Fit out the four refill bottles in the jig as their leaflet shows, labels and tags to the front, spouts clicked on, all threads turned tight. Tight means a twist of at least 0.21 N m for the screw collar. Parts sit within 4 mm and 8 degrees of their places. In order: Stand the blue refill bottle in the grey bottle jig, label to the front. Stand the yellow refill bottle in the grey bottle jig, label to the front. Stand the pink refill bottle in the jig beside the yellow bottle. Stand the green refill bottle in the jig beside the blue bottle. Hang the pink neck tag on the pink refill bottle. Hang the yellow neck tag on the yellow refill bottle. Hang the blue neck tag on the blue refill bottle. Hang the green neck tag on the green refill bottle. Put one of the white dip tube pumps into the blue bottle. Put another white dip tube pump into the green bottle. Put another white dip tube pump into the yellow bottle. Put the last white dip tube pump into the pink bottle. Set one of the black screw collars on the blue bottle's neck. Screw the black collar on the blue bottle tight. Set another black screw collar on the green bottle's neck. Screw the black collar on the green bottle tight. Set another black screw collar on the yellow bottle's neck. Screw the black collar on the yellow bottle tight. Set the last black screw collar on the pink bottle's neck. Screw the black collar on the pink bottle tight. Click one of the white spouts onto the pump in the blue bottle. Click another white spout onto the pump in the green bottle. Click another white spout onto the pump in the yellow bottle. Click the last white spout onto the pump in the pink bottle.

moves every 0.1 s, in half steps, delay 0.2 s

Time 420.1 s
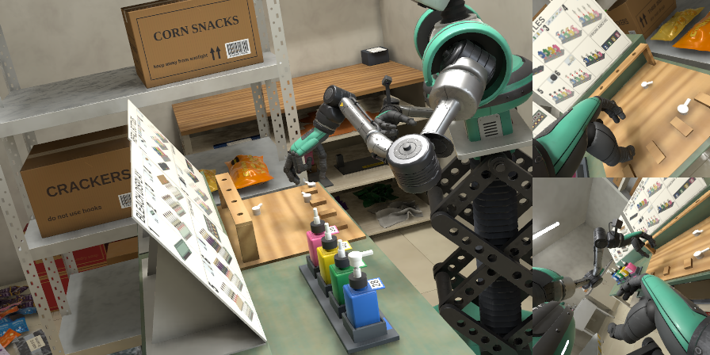C520 R568631666546501411411500454051t515514624i524580626m506580625r490540566l479539560e651647722 L498647640500600498600500506050t515486624i524421625m507421625r490460566l479461560e549621563

L491556607500476500500e470538619
L491546587500480500500e483526597
L494532561501486502500e490516568
L497520536499490503500
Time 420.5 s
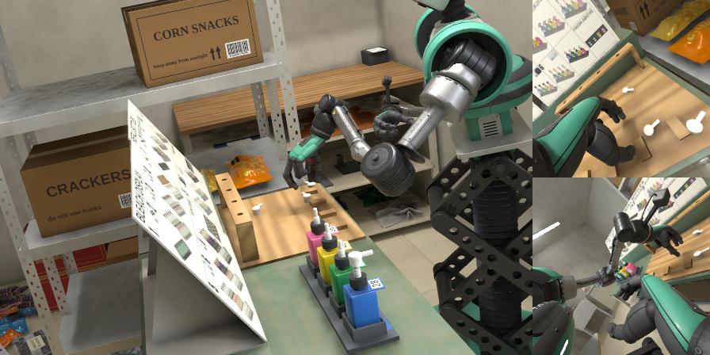C520 R568631666546501411411500454051t515514624i524580626m506580625r490540566l479539560e651647722 L496658659500600498598500522050t515486624i524421625m507421625r490460566l479461560e543629582

L497510514
hold
hold
hold
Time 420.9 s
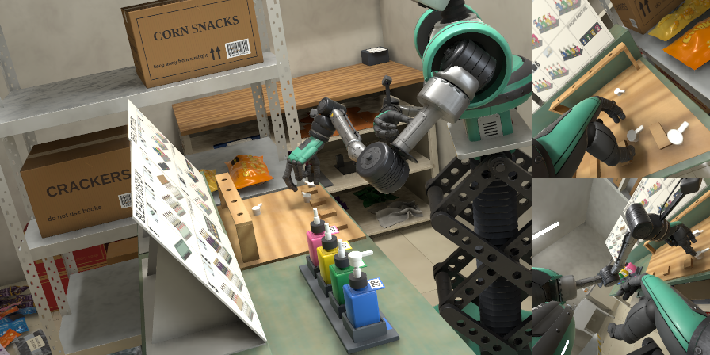C520 R568631666546501411411500454051t515514624i524580626m506580625r490540566l479539560e651648722 L495661666499600498596501528050t515486624i524421625m507421625r490460566l479461560e542631593

L503518501502504499500t500495500i500504500m500504500
L503538501i500505500
L503544501499504498500t500495500m500504500
L502534499t500495500i500504500m500504500
L501518502i500504500m500504500
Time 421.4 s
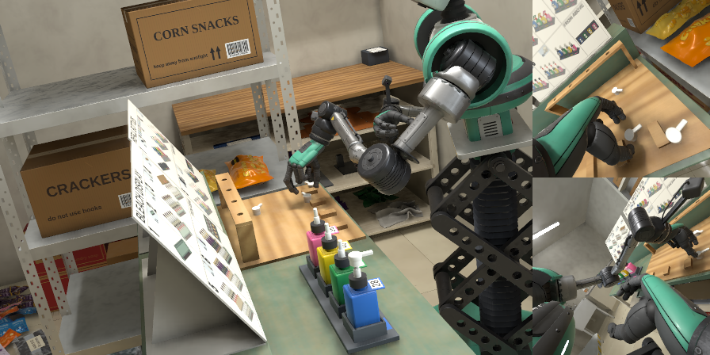C520 R568631666546501411411500454051t515514624i524580626m506580625r490540566l479539560e651648722 L495665666500600498597501526044t515483625i524424625m507424625r490460566l479461560e543632592

Lt499496500i500504500m500504500
L500500500t499496500i500504500m500504500
Lt500495500i500504500m500504500
Lt500495500i500504500m500504500
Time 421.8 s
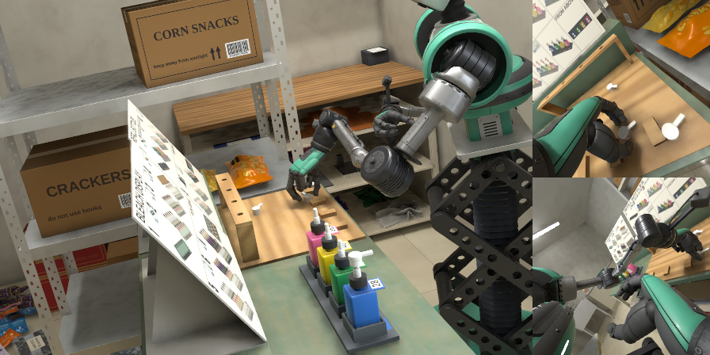C520 R568631666546501411411500454051t515514624i524580626m506580625r490540566l479539560e651648722 L495669666500600498597500525035t515478625i524429625m507428625r490460566l479461560e544633592

Lt500495500i500504500m500504500
Lt500495499i500504500m500504500
Lt500495500i500504500m500504500
Lt500496500i500504500m500504500
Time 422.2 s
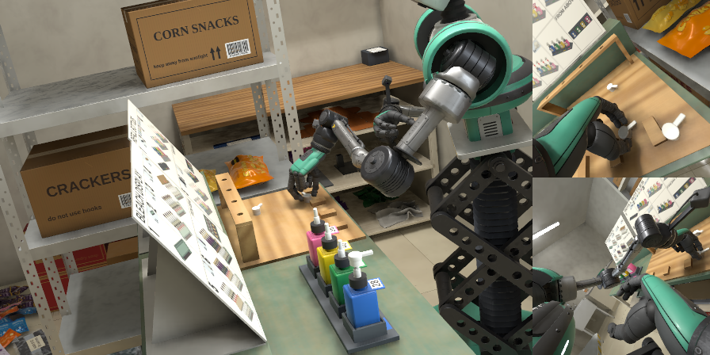C520 R568631666546501411411500454051t515514624i524580626m506580625r490540566l479539560e651648722 L495669666500600498597500525023t515472625i524435625m507434625r490460566l479461560e544633592

Lt500501500i500504500m500499500
Lt500498500i500501500m500501500
L500496500t500493498i500501499m500502499l500500499
L500490500t501488497i499503499m500505499r500500497l500500497
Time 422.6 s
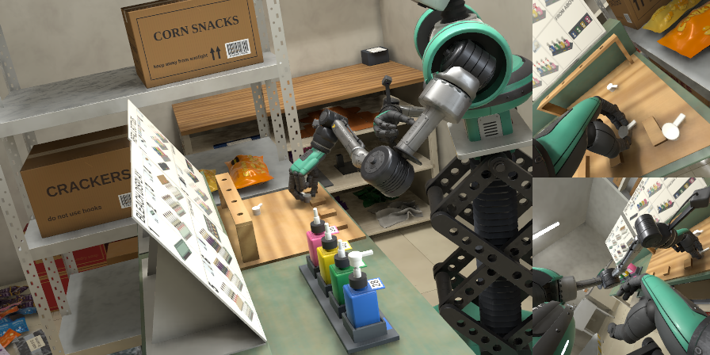C520 R568631666546501411411500454051t515514624i524580626m506580625r490540566l479539560e651648722 L495669666500600498597500525019t515471625i524438626m507436625r490460566l479461560e544633592

L500478496501502502500t501491498i499503499m500504499
L501468487501504502500i499504499m499505498r500500497
L502456467500510500500r500500497l501499498
L504446445499520498500t500492498l501499498e500472434
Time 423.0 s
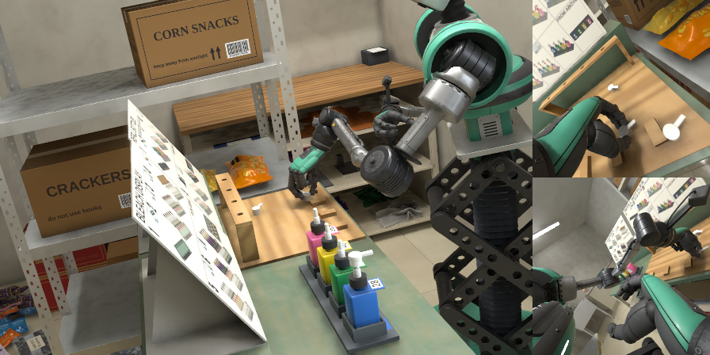C520 R568631666546501411411500454051t515514624i524580626m506580625r490540566l479539560e651648722 L495667666500600498597501524016t515468624i524437625m507436626r491460564l479461557e544633591

L507440420500530500500r500500497l501499498e508462400
L509440398500536500500t500490497i499505498r500500497l500500498e525450374
L510442384499542498500m500505498l500500498
L510438378499544498500t500489496r499499497l500500498
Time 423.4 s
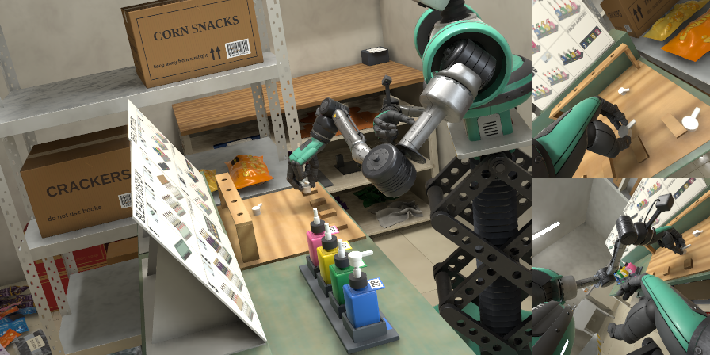C520 R568631666546501411411500454051t515514624i524580626m506580625r490540566l479539560e651647722 L496657656499600498599501512016t515468624i523438625m506436625r491460561l479460555e544628579

L510440378500544500500t501489497i500505499l500500498
L510440378500544500500l500499498
L512440377499546498500
L512438379499546498500t500490497r500498499l500499499
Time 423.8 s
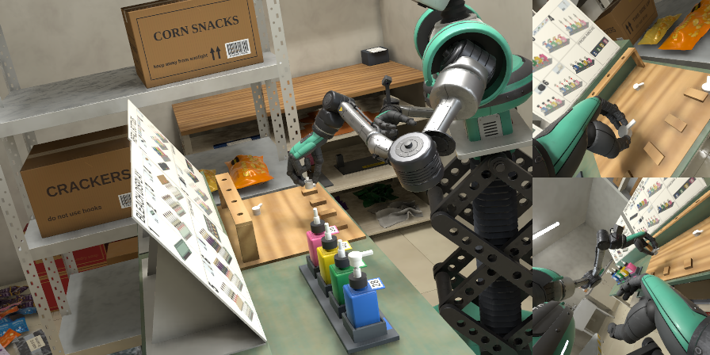C520 R568631666546501411411500454051t515514624i524580626m506580625r490540566l479539560e651647722 L499644629499600498598501479016t515468624i524438625m506436625r490459557l479459552e561607545

L512440379499546498500
L510444378500544500500e614344479
L506452373502542499500e602386496
L504462369503542501500e583436504
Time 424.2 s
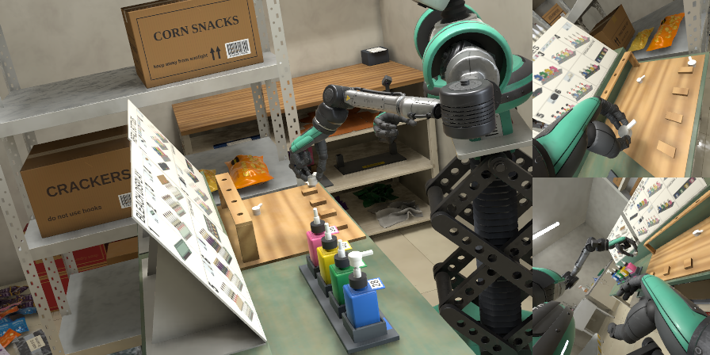C520 R568631666546501411411500454051t515514624i524580626m506580625r490540566l479539560e651648722 L502633605499600497586499449016t515468624i524438625m506436625r490458556l478458551e584574533

L505476365503544501500e561476502
L508490362502544499500
L509498361502544499500
L509502361500544500500
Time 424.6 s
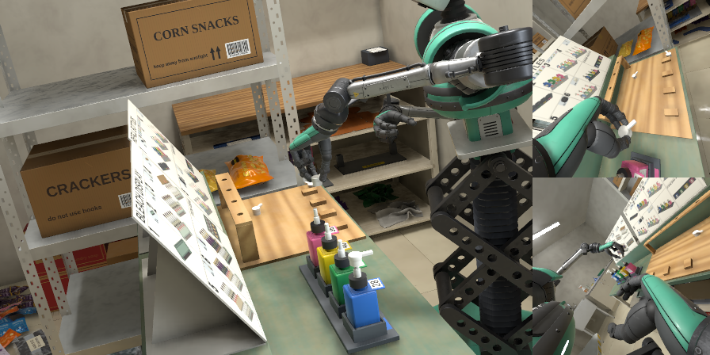C520 R568631666546501411411500454051t515514624i524580626m506580625r490540566l479539560e651648722 L504626580498600499566500425016t515468624i524438625m506436625r490458556l478458551e598566533

L508502362500546500500
L508502363499546498500
L509504365499544498500
L510506367497542499500
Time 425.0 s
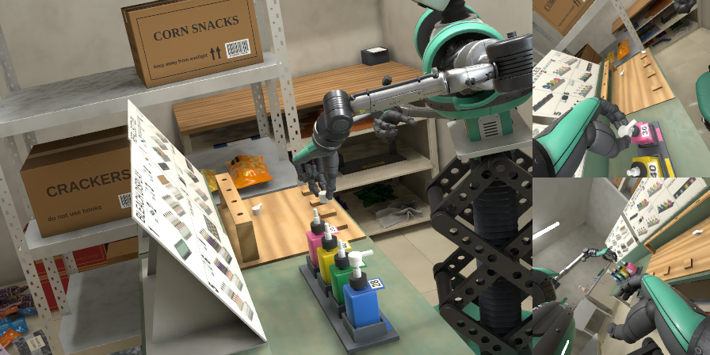C520 R568631666546501411411500454051t515514624i524580626m506580625r490540566l479539560e651648722 L506625556497600500544502410016t515468624i524438625m506436625r490458556l478458551e598570532

L508510385499538498500
L507514409499530498500
L505516438499520498500
L503516464497512497500
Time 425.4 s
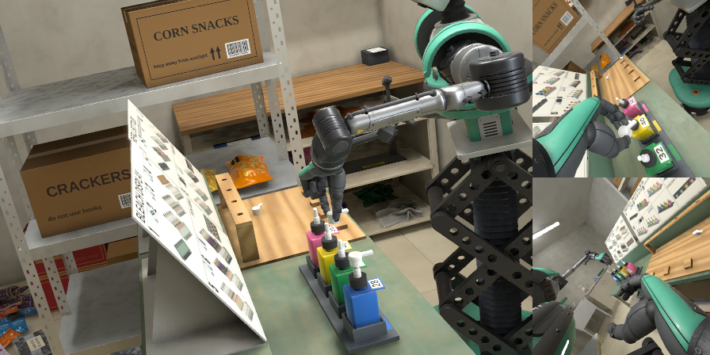C520 R568631666546501411411500454051t515514624i524580626m506580625r490540566l479539560e651648722 L508626530496600502516502401016t515468624i524438625m506436625r490458556l478458551e588577532

L502514484
hold
hold
Li498506498
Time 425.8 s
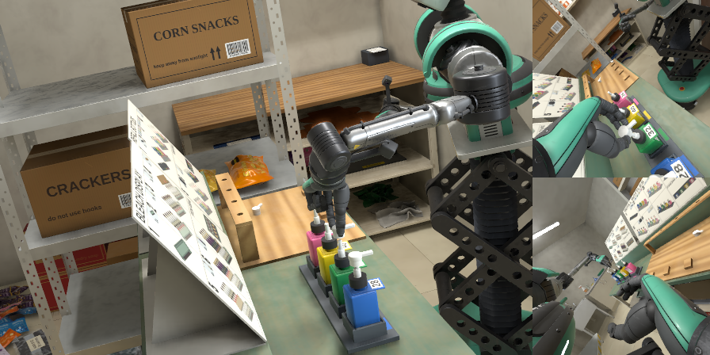C520 R568631666546501411411500454051t515514624i524580626m506580625r490540566l479539560e651648722 L509629522497600502506502400016t515468624i524438625m506436625r490458556l478458551e581581532

hold
Lt501488497m500506498
L499502503502502499500t501487496i499507498m500507498
L499504503501504497500
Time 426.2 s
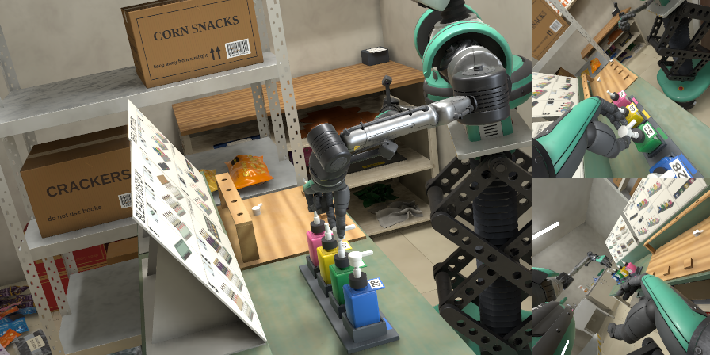C520 R568631666546501411411500454051t515514624i524580626m506580625r490540566l479539560e651648722 L509629521497600501506501400016t515468624i523438625m506436625r490458556l478458551e581581533

L497510503501506497500
L499514503501504497500
L498514501501502497500
L500510500
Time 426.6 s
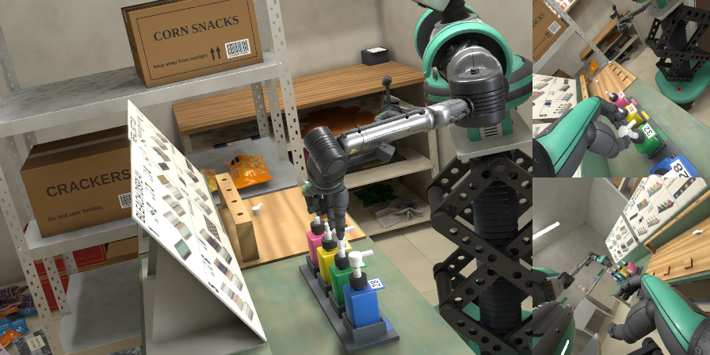C520 R568631666546501411411500454051t515514624i524580626m506580625r490540566l479539560e651648722 L509631522499600502503502400015t515468624i523439625m506437625r490458556l478458551e580582533

hold
hold
hold
L500502500500502500500t502480493i499510497m500510496
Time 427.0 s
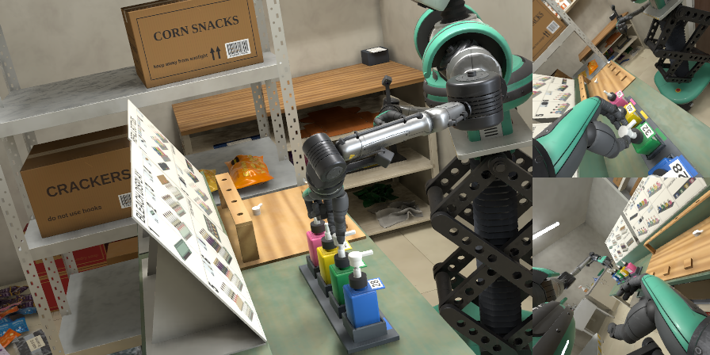C520 R568631666546501411411500454051t515514624i524580626m506580625r490540566l479539560e651648722 L509632522500600502503502400015t515468624i523439625m506437625r490458556l478458551e579583533

L500504500500504500500t503475490i498513495m500512494
L500506500t503474490m500513494
L500506500i498513495
L500512500
L500516500
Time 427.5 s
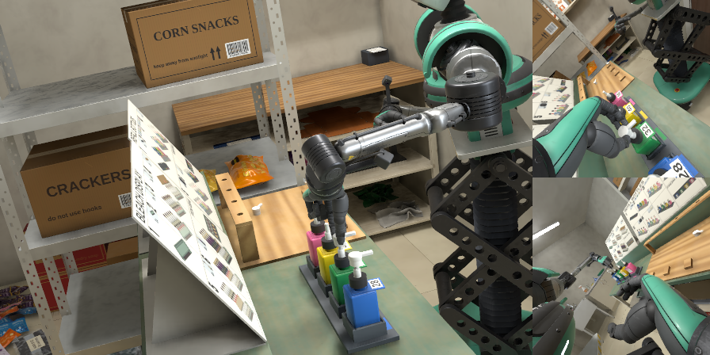C520 R568631666546501411411500454051t515514624i524580626m506580625r490540566l479539560e651648722 L509633522500600503501503400014t515468624i523439625m507437625r490458556l478458551e578583533

L499520498
L499526498
L499528498
L499530498
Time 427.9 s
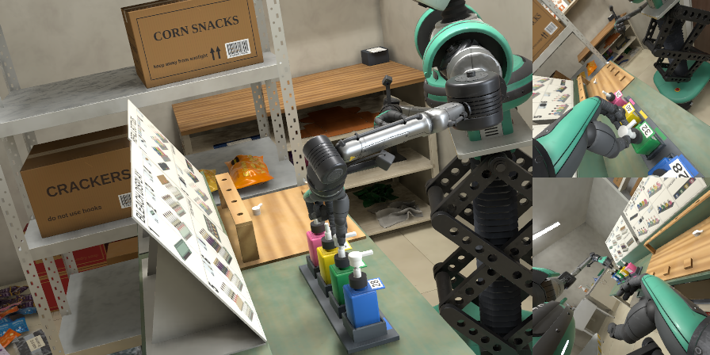C520 R569631666546501411411500454051t515514624i524580626m506580625r490540566l479539560e651648722 L509634522499600503501503400014t515468624i524440625m507438624r490458556l478458551e578583533

hold
hold
L499518496
L499508496
L499500496
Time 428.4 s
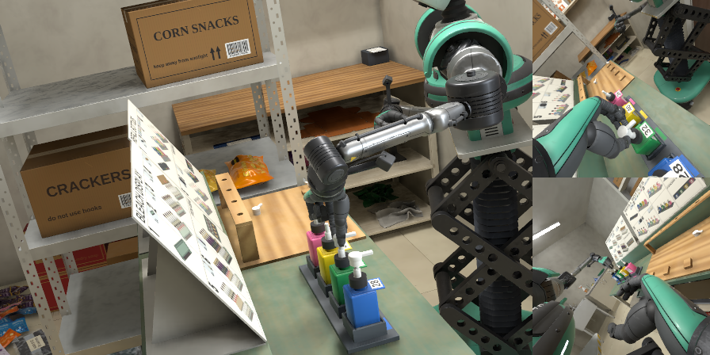C520 R569631667546500411411500454051t515514624i524580626m506580625r490540566l479539560e651648722 L509634522499600502501502400014t515469624i524440624m507438624r490458556l478458551e578583533

L499492498
L500488500
L500488500
L500492500
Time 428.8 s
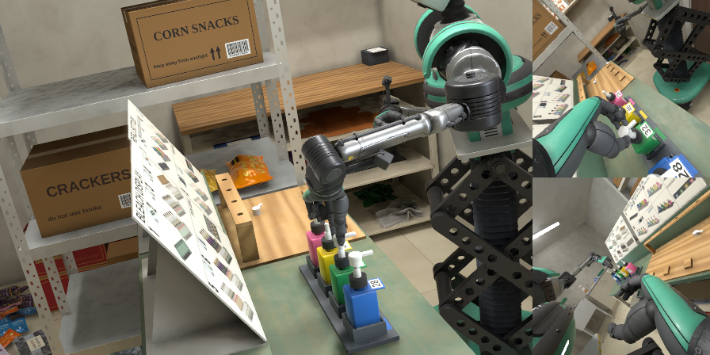C520 R568631666546501411411500454051t515514624i524580626m506580625r490540566l479539560e651648722 L509633522500600502501502400014t515468624i524440625m507438624r490458556l478458551e578584533

hold
hold
hold
L500506500t501486496i499506498m499506498
L501512502t499500500i500501500m500501500
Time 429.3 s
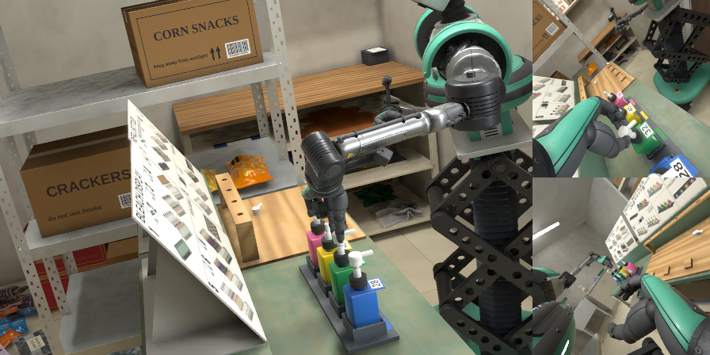C520 R568631666546501411411500454051t515514624i524580626m506580625r490540566l479539560e651648722 L509632522500600503501503400014t515468624i524440625m507438624r490458556l478458551e578583533

Lt500501500i500499500m500499500
L500502500t500501500i500498500m500498500
Lt500501500i500498500m500498500
Lt500502500i500497500m500497500
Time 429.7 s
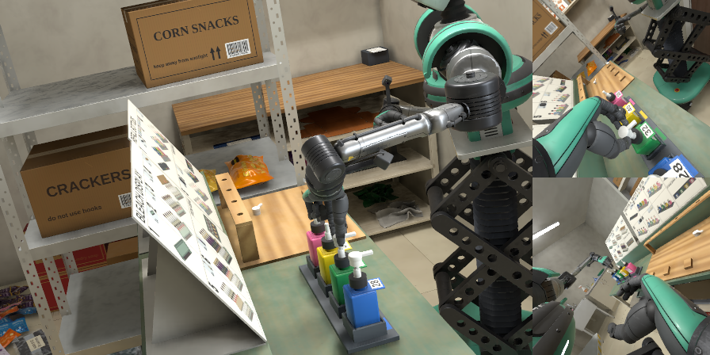C520 R568631666546501411411500454051t515514624i524580626m506580625r490540566l479539560e651648722 L509633522500600502501502400019t515471625i524438625m507436625r490458556l478458551e578583533

L500492500t500509500i500490500m500491500r500500503l500501503
L499480503t500513499i500485500m500486500r500501504
L496464512499496503500t500513499i500487500r500503504l501502506
L491456527500492504500t500508500r500502505
L485456553500486506500r500500504l500500503
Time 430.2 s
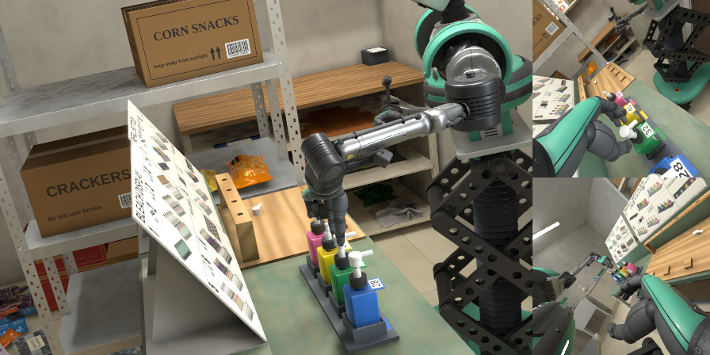C520 R568631666546501411411500454051t515514624i524580626m506580625r490540566l479539560e651648722 L508632522500600503501503400035t515478625i524429625m507427625r490458558l478459553e578583533

L477462582501484508500r500500504l500500502
L467478608499480509500r500500502l500500502
L461490625499480509500r500500502
L459498637499480509500
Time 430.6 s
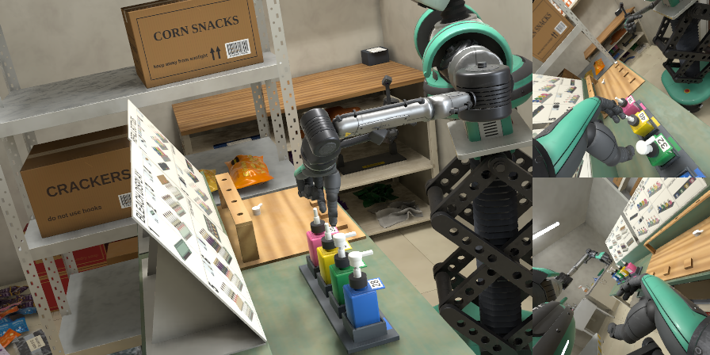C520 R568631666546501411411500454051t515514624i524580626m506580625r490540566l479539560e651648722 L505623532496600502509502400050t515486624i524421625m507421625r490460564l478460558e583579532

L458500639498480512500r500500501
L458502639498478512500
L458502639500478511500
L457504637500480511500
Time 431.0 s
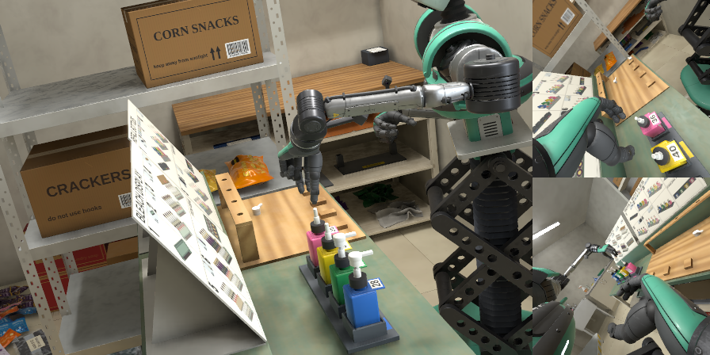C520 R568631666546501411411500454051t515514624i524580626m506580625r490540566l479539560e651648722 L496622561489599497525500403050t515486625i524421625m507421625r490460566l479460559e585577532

L457510637498480512500
L457524635496480512500
L458536633496480512500
L460552628496480510500e421558535
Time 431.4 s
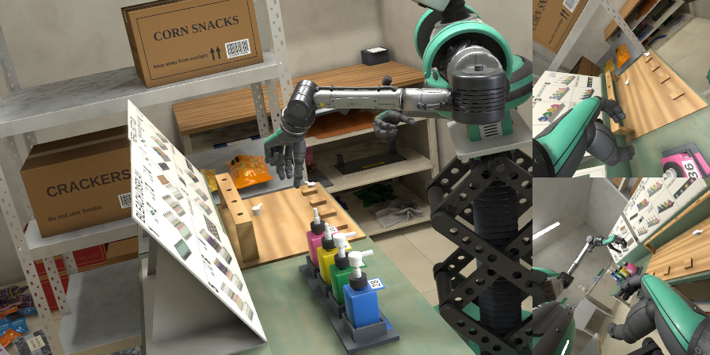C520 R568631666546501411411500454051t515514624i524580626m506580625r490540566l479539560e651648722 L488623584484599494537500407050t515486625i524421625m507421625r490460566l479460559e579582533

L461560625496478510500e419558545
L461566623496478510500e417560556
L459568624496478510500
L459568624494480511500
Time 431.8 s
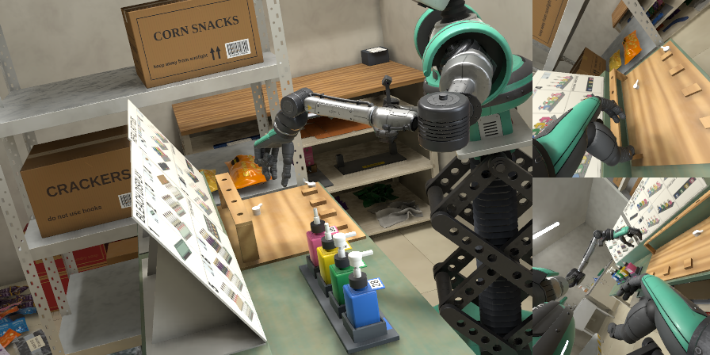C520 R568631666546501411411500454051t515514624i524580626m506580625r490540566l479539560e651648722 L478634612479597486552499415050t515486625i524421625m507421625r490460566l479460559e559597543

L459568626494480511500
L461568625494480511500
L462568622494480511500
L466562610493480509500
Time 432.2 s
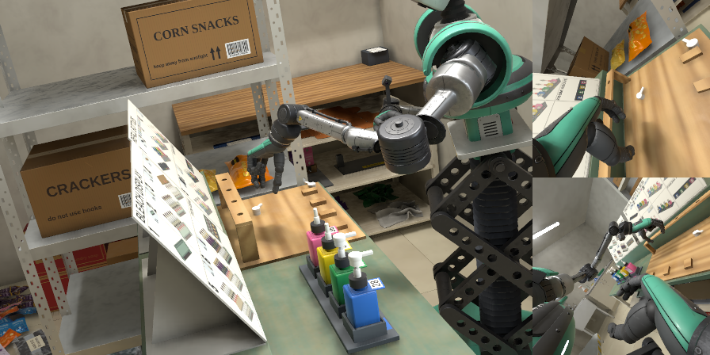C520 R568631666546501411411500454051t515514624i524580626m506580625r490540566l479539560e651648722 L470646633476595480563499422050t515486625i524421625m507421625r490460566l479460559e546607556

L471554595494484507500e463530603
L480538570496488506500
L488526546498492505500
L494514522
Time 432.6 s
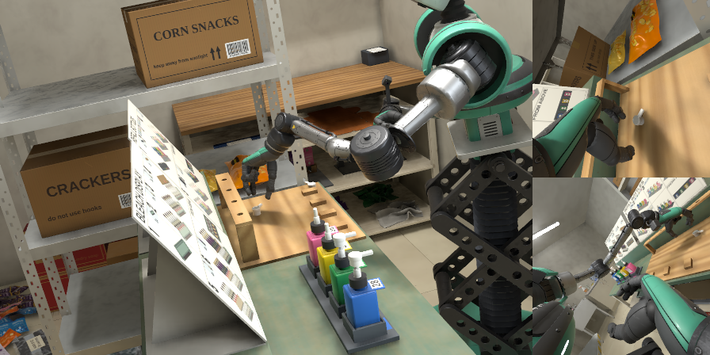C520 R568631666546501411411500454051t515514624i524580626m506580625r490540566l479539560e651648722 L463658654475593473573499431050t515486625i524421625m507421625r490460566l479460559e536616578

hold
hold
hold
L496520495497502499500t500495500i499505501m500504501
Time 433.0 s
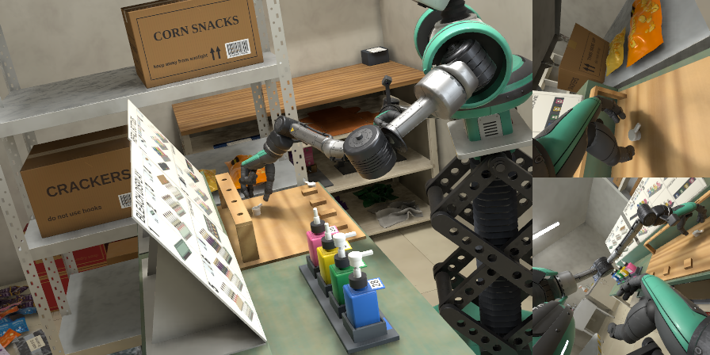C520 R568631666546501411411500454051t515514624i524580626m506580625r490540566l479539560e651647722 L461662660474592471575500434050t515486625i524421625m507421625r490460566l479460559e534618585

L494538491
L494544490t500495500m500505500
L494534491500502500500t500495500i500506500m500506500
L496518495t500496500i500507500m500506500
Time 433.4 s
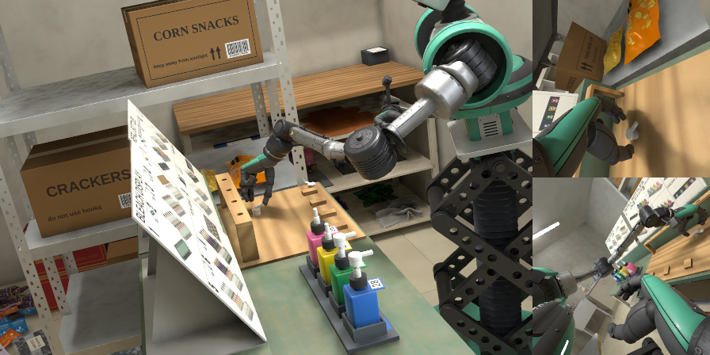C520 R568631666546501411411500454051t515514624i524580626m506580625r490540566l479539560e651647722 L460665659474592470575499433044t515483625i524425626m507423626r490460566l479460559e535619585

Lt500496500i500507500m500505500
Lt500495500i500507500m500506500
Lt500495500i500507500m500506500
Lt500495500i500507500m500506500
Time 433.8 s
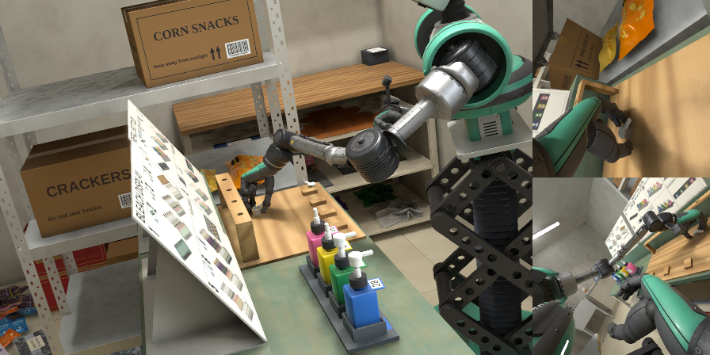C520 R568631666546501411411500454051t515514624i524580626m506580625r490540566l479539560e651647722 L459670658474592470574499433032t515478625i523432626m507430626r490460566l479460559e536620585

Lt500495500i500507500m500506500
Lt500495500i500507500m500506500
Lt500499499m500503499
Lt500494498i500503498
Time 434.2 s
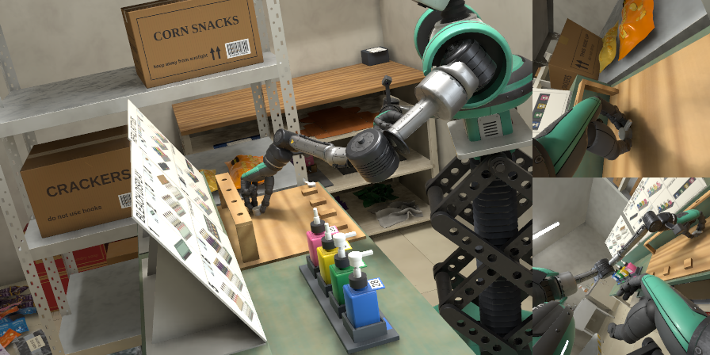C520 R568631666546501411411500454051t515514624i524580626m506580625r490540566l479539560e651647722 L460670658474592470574499433018t515473625i524441626m507438626r490460566l479460559e536620585

Lt501489497i499504498m499503498r500500498l500500498
Lt502485497i499504498m499504498r500500497
L500496500t502487497i499505498m500505498l501500497
L501490502t501487497i499507498m500507498r500500497
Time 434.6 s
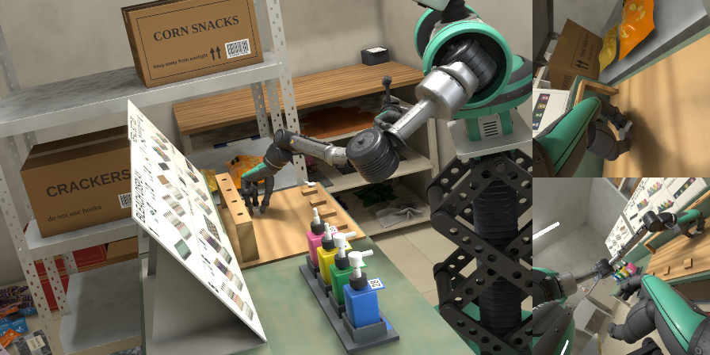C520 R568631666546501411411500454051t515514624i524580626m506580625r490540566l479539560e651648722 L460670658474592470574499433017t515472624i524443626m506438625r490460565l478460559e536620585

L503480503t501488497r500500497l501499498
L509470501l500500498
L515458490500504500500r500500497l500500498
L521448472500508500500
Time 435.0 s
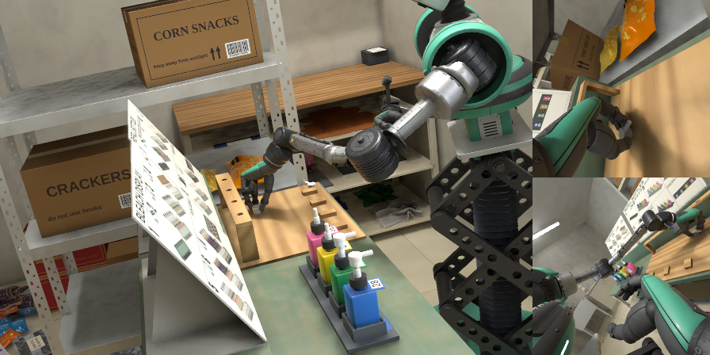C520 R568631666546501411411500454051t515514624i524580626m506580625r490540566l479539560e651648722 L460668659474592470574499433015t515471624i524443626m506438626r490460562l479460556e535619585

L525440445500512500500m500506497r500499497l500499498
L533436420502516499500e527460405
L538436401501520497500
L539434392501524497500r499499499l500499498
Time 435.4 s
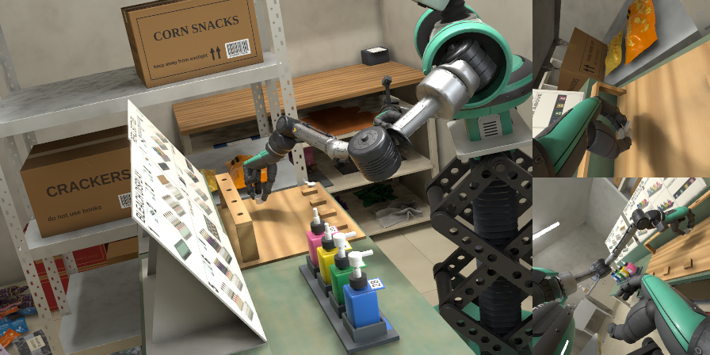C520 R568631666546501411411500454051t515514624i524580626m506580625r490540566l479539560e651648722 L464658654472592472571499429015t515471625i524443626m506439626r490460559l479460553e537616576

L540436389501524497500
L539434388502524499500
L541434387501524497500r500499499
L541432385499524498500
